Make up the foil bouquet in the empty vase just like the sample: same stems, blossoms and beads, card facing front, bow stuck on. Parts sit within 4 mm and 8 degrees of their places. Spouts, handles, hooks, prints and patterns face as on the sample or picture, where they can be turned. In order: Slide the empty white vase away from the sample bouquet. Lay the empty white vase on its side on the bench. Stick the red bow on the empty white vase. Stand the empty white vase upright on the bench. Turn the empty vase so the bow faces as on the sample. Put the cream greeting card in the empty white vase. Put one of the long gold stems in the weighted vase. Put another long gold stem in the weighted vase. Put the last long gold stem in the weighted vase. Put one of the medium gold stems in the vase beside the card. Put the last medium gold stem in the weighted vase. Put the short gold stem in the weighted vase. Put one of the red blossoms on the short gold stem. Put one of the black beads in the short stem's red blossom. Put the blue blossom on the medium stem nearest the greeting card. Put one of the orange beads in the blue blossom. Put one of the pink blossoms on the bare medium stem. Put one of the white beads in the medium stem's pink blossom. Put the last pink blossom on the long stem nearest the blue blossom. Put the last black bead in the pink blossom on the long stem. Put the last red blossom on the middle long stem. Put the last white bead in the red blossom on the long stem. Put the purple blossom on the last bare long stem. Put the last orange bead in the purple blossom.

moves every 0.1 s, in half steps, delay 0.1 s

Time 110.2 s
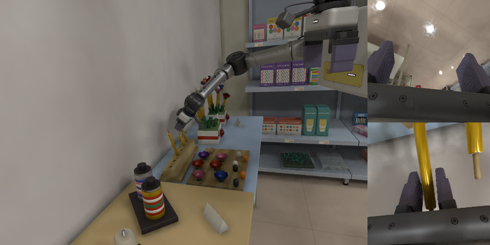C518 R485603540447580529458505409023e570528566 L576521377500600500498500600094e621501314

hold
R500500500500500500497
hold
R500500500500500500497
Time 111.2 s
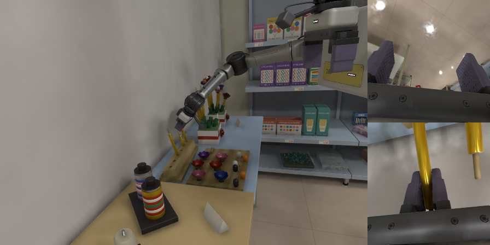C518 R485603540447580529458505409013e570528566 L576521377500600500498500600094e621501314

R488454503e498472504
R486436504e499460506
R492430501e503460512
R517430492500500504500e513458525
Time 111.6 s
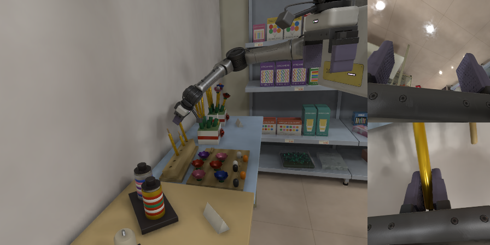C518 R482591540447579529458505409013e570521568 L576521377500600500498500600094e621501314

R548438482499500506500
R579458471497500510500
R602480464497502512500
R612486463498502514500
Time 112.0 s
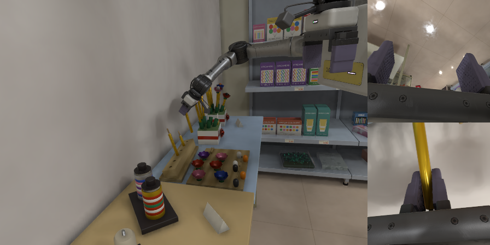C518 R499580535441576528457501410013e577515578 L576521377500600500498500600094e621500314

R611484469496500515500
R608482495496502517500
R602480526496502519500e566498561
R578482565496502517500
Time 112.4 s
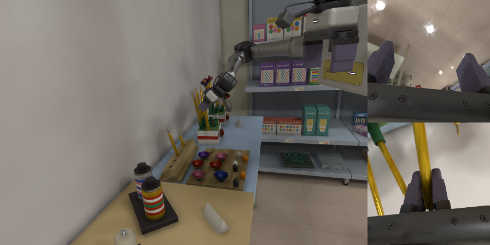C518 R520576532433569527457493410013e584516586 L576521377500600500498500600094e621500314

R552482599496502517500
R534484615496502517500
R524486618498500514500
R520486618497500512500
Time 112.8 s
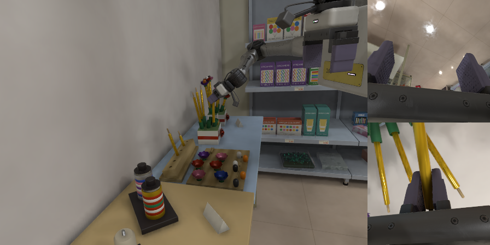C518 R530572557424560525458484411013e613516605 L576521377500600500498500600094e621500314

R518484619498502514500
R515486609498502514500
R513494591497500510500
R507508556499500506500
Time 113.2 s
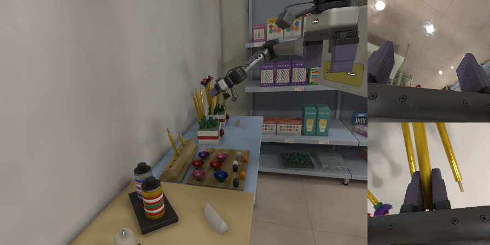C518 R533569581419553524459478411013e635517611 L576521377500600500498500600094e621500314

R499520522
R496516502
hold
R500500500
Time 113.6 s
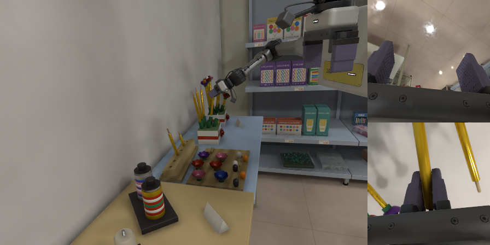C518 R533572584418552524459478412013e636517612 L576521377500600500498500600094e621500314

hold
hold
R498504498
R498510498
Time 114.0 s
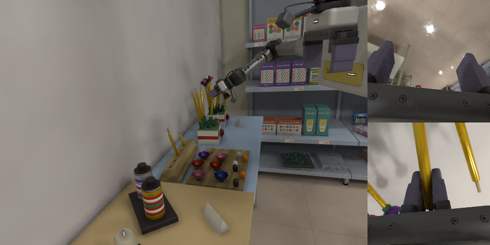C518 R533572584419552525459478412013e636517612 L576521377500600500498500600094e621500314

R498512498498500502500
R498510498
R498510498500500500500
R498512498
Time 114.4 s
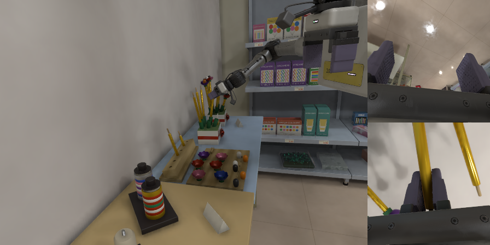C518 R533575583418552524459477412013e634518611 L576521377500600500498500600094e621500314

R498512498
R498510498
R498510498
R498512498
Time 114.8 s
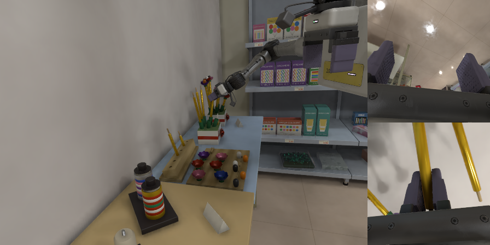C518 R532577583418552524459477412013e632518611 L576521377500600500498500600094e621500314

R498512498
R498510498
R498510498
R498512498
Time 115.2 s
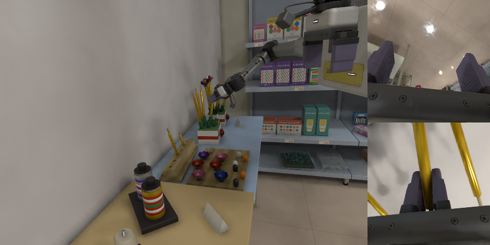C518 R531580582418552524459477412013e631519611 L576521377500600500498500600094e621500314

R498512498
R498510498
R498510498
R498512498
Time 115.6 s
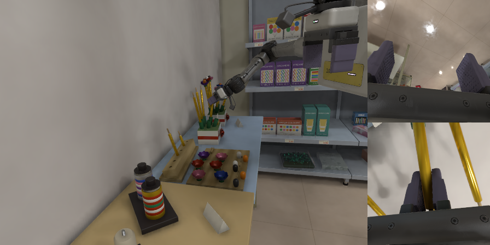C518 R531582582418552524459477412013e629519610 L576521377500600500498500600094e621500314

R498512498
R500510498
R500508498e492498499
Re492494499
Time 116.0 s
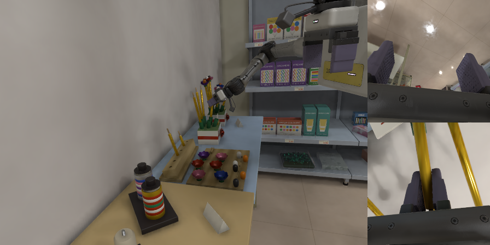C518 R531585582418552524459477412013e627519610 L576521377500600500498500600094e621500314

hold
R500500500
hold
hold
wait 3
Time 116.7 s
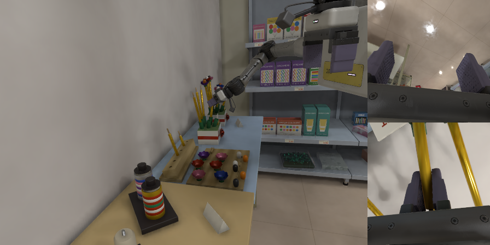C518 R531585582418552524459477412013e627519610 L576521377500600500498500600094e621501314

R500500500500500500511
hold
hold
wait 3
R510494497
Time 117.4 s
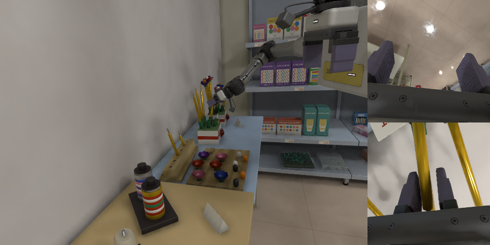C518 R531585582418552524459477412024e627519610 L576521377500600500498500600094e621501314

R527482491
R545474487
R560470481
R563474470502498496500
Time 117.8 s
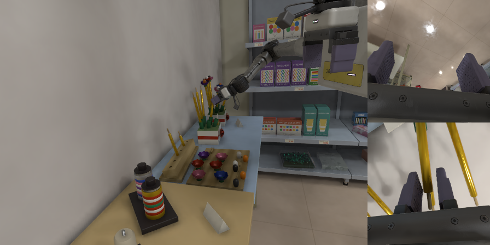C518 R540580579418552524459477412024e636518612 L576521377500600500498500600094e621501314

R553490453503498492500
R517504436503496490500
R466512417501496488500
R431514409503496488500
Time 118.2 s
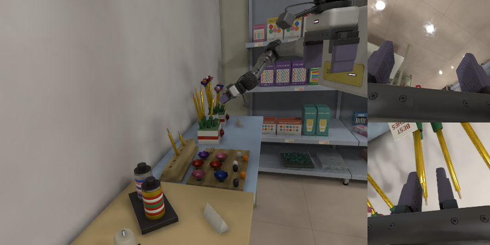C518 R546579568421557523460481410024e636518612 L577521377500600500498500600094e621501314

R422516406503496488500
R424516406503496488500
R426516406503496488500
R426514406503496488500e383500427
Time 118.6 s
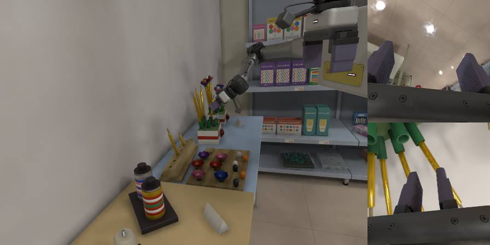C518 R529582547426564523461487409024e607520602 L576521377500600500498500600094e621501314

R427514408503496488500e392498420
R427512408501496488500e404500417
R427514408501496488500
R427514408503496490500
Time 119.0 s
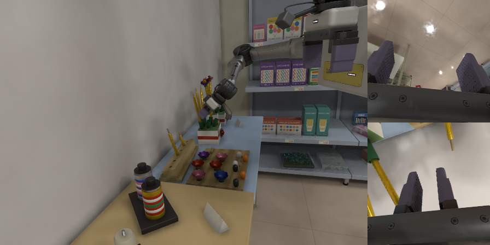C518 R511586524433571522463493408024e578520579 L576521377500600500498500600094e621501314

R426514406503496490500
R426514406503494488510
R425514410503494488500
R425512426501496490500
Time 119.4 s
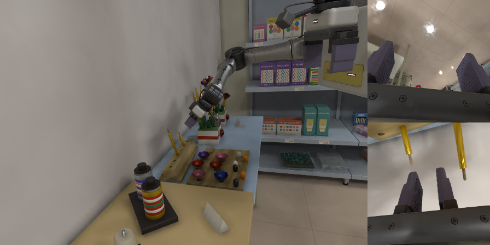C518 R495589503439576521466498406024e564523557 L576521377500600500498500600094e621501314

R426508454501496490500
R434506484501496492500
R448502504501498494500
R469502512
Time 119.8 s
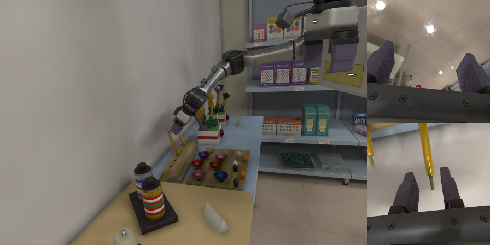C518 R482591496443580520468501405034e560525544 L576521377500600500498500600094e621501314

R487500510
hold
hold
hold
R496518502e497504490
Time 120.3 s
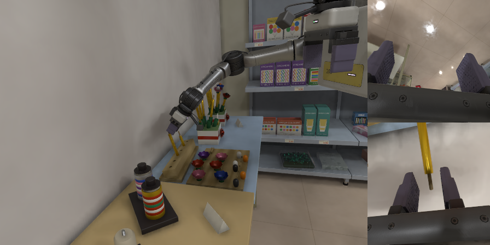C518 R479591497444580520468501405034e560526542 L576521377500600500498500600094e621501314

R494534503502498500500
R492536503
R489530505
R487528506
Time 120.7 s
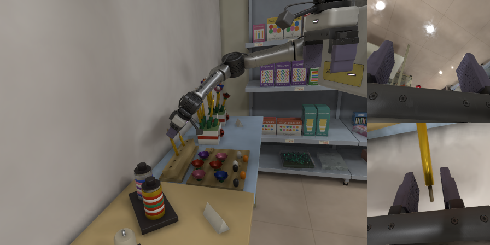C518 R478596498444580521468502405034e559528540 L576521377500600500498500600094e621501314

R485524506
R485522506
R487520506
R492510503
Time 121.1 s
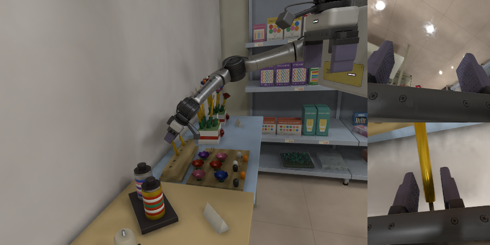C518 R474603499444580521468502405034e559533536 L576521377500600500498500600094e621501314

hold
R500500502
R500500502500500500497
hold
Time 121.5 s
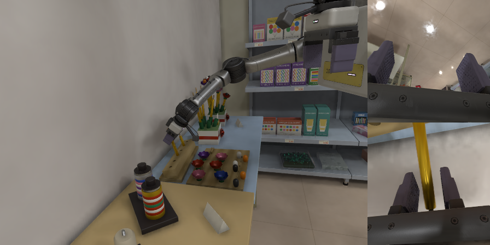C518 R474603499443580521469502405034e559534535 L576521377500600500498500600094e621501314

hold
R500500500500500500497
hold
R500500500500500500497
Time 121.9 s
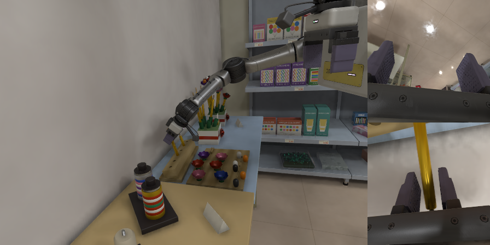C518 R474603499444580521469502405030e559534535 L576521377500600500498500600094e621501314

hold
R500500500500500500497
hold
R500500500500500500497
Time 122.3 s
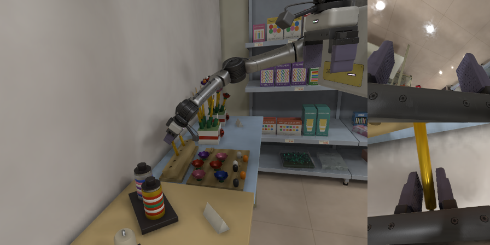C518 R474603499444580520469502405024e559534535 L576521377500600500498500600094e621501314

hold
R500500500500502500497
hold
R500500498500500500497
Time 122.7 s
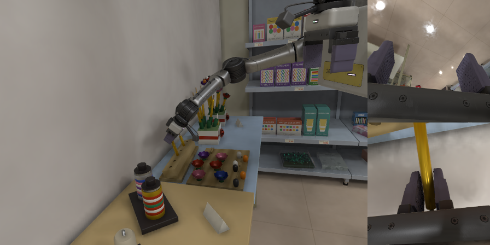C518 R474603499444580521468502405018e559534535 L576521377500600500498500600094e621501314

hold
R500500500500500500497
hold
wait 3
R496482502
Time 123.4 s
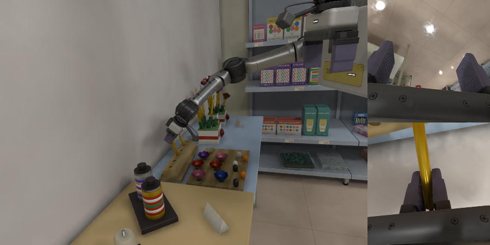C518 R474603499444580521468502405014e559534535 L576521377500600500498500600094e621501314

R490460503
R486440504
R488432503
R507430509502498502500
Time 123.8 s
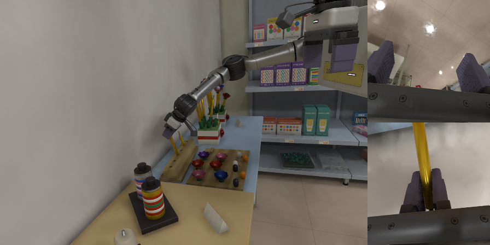C518 R472594500444580521468502405014e559527537 L576521377500600500498500600094e621501314

R529434521505498505500e511446557
R559452537507498509500
R585472552511496511500
R598482559513494511500
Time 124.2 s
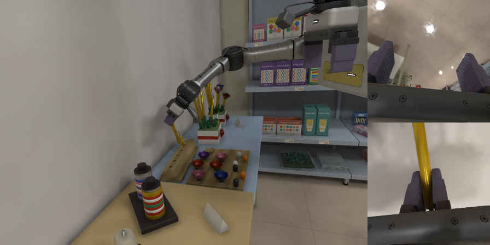C518 R481581506439576523469505405014e563517554 L576521377500600500498500600094e621501314

R598482559512494513500
R592482564512496513500
R589480570514496512500
R584480577514496512500
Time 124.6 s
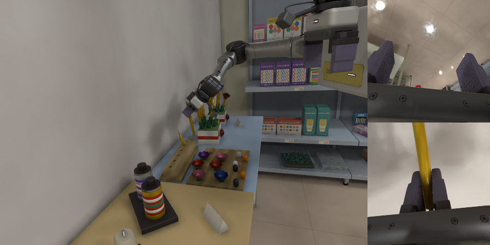C518 R499577518432568527472510404014e571514570 L576521377500600500498500600094e621501314

R576478582514496514500e570484580
R569478589514496514500
R563478591512496513500
R554484584511496511500
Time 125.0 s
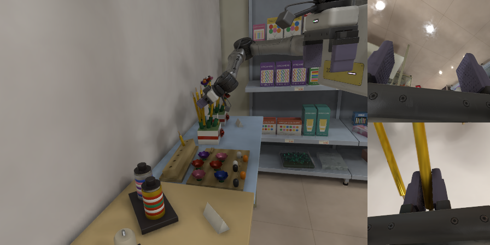C518 R517571539423556531475517405014e591511592 L576521377500600500498500600094e621500314

R545490571509496509500
R526506547507498505500
R509518525
R501514508
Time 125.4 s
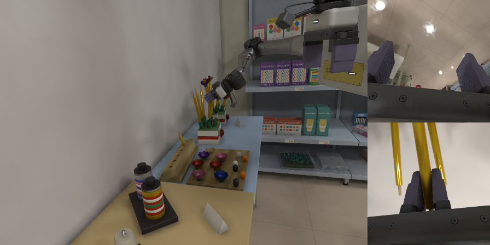C518 R525571552419550532476521405014e602513600 L576521377500600500498500600094e621500314

hold
R500502500
hold
hold
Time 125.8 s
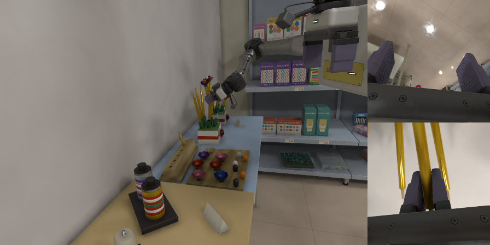C518 R525572553419550532476521405014e602513600 L576521377500600500498500600094e621500314

hold
R500502500500500502500
R498506502
R498510502
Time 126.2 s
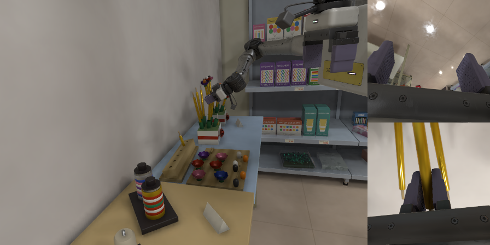C518 R525572553419549532475521405014e602514600 L576521377500600500498500600094e621500314

R498510502500498502500
R500510504
R500512504
R498512502
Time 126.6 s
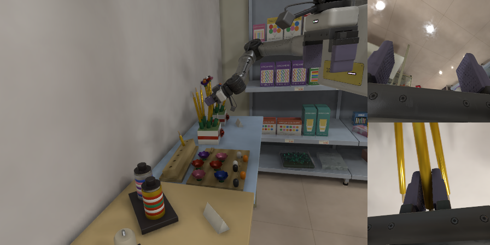C518 R525575554418548531476521405014e602515600 L576521377500600500498500600094e621500314

R498510502
R500510502
R500510502
R498510502e502510502
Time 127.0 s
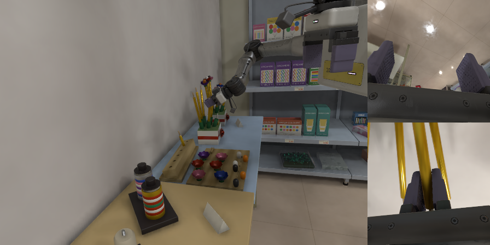C518 R525577554418548531476521405014e602516599 L576521377500600500498500600094e621500314

R498510504e504514502
R500510504e502512500
R500510502e500510498
R498512502e500508500
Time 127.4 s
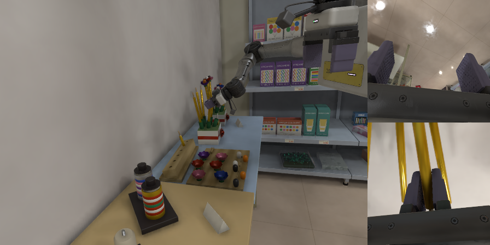C518 R524580555418548531476521405014e603519600 L576521377500600500498500600094e621500314

R498512504e498504498
R500512502
R500510502
R498510502
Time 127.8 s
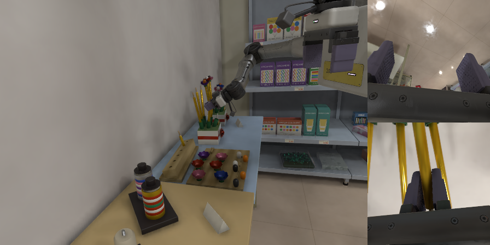C518 R524582555418548531476521405014e602519599 L576521377500600500498500600094e621500314

R498510504
R498510504
R500510502
hold
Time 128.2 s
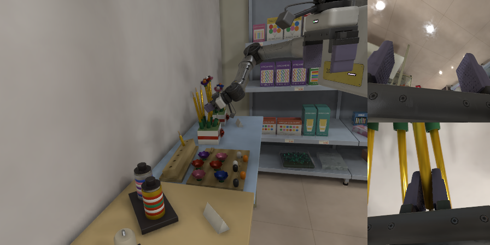C518 R524584556418548531476521405014e602520599 L576521377500600500498500600094e621500314

hold
R500502500500500500511
hold
hold
hold
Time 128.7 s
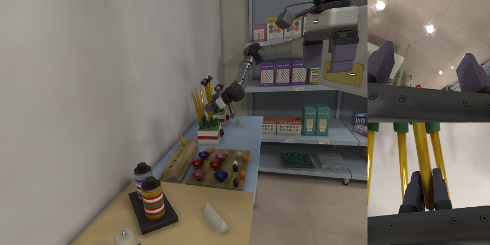C518 R524585556418548532476521405024e602521599 L576521377500600500498500600094e621500314

hold
hold
R506496497
R521486491
R538478483
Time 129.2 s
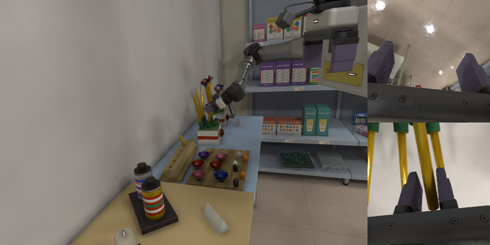C518 R525584555418548531476521405025e603520600 L576521377500600500498500600094e621500314

R551476474500500498500
R543486459495500495500
R513512440488502487500
R474536431485502480500e428506456
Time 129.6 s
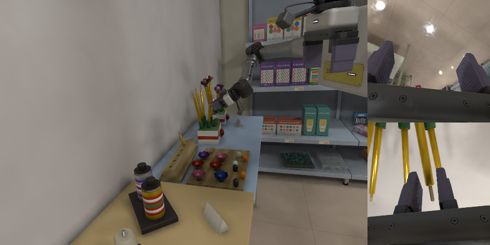C518 R534581548420552530476519405025e601520599 L576521377500600500498500600094e621500314

R436544435483500476500e419500445
R415544444483500476500
R409544448483500478500
R408544451483500478510
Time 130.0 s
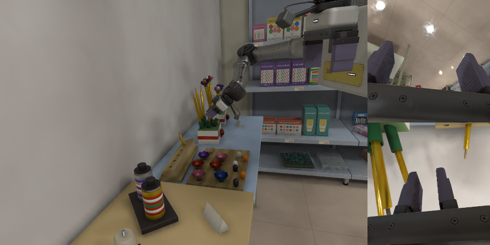C518 R520590534431568524478512403025e584521586 L576521377500600500498500600094e621500314

R404540457481502476500
R403534467483500478500
R409528479485500480500
R424522487486500484500
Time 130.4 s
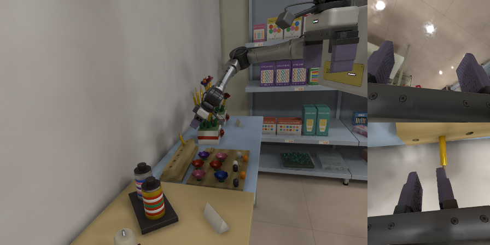C518 R499599525444582515479503402026e572524571 L576521377500600500498500600094e621500314

R445514494489500489500
R466508500495500493500
R484504502
hold
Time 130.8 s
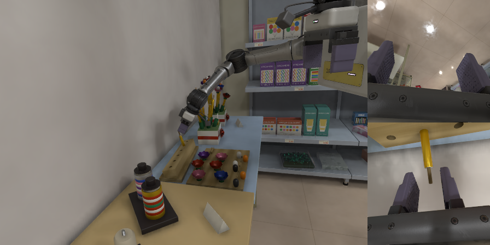C518 R489601523451587510479499402035e569526565 L576521377500600500498500600094e621500314

hold
hold
hold
R498518500
R498534500e494514487
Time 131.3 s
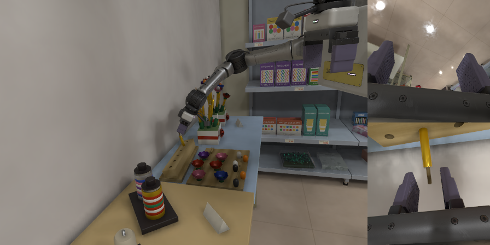C518 R488602524451587510479499402035e569527564 L576521377500600500498500600094e621500314

R496538500
R492532501500500502500
R488528503
R488526503
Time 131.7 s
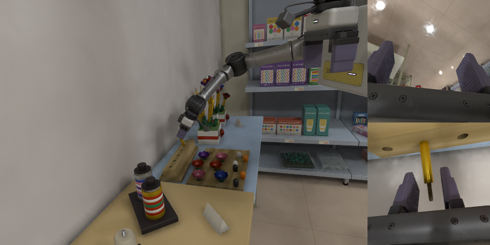C518 R487609524451586510479499402035e568530562 L576521377500600500498500600094e621500314

R486524502
R488520503
R494512501
R498504500
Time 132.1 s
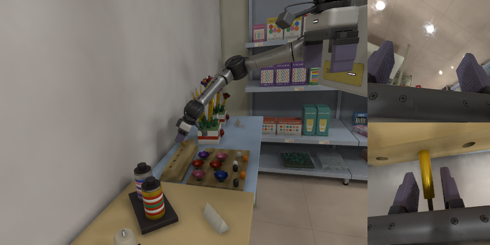C518 R484615524451586510479499402035e567534558 L576521377500600500498500600094e621500314

hold
R500500502500500500497
hold
hold
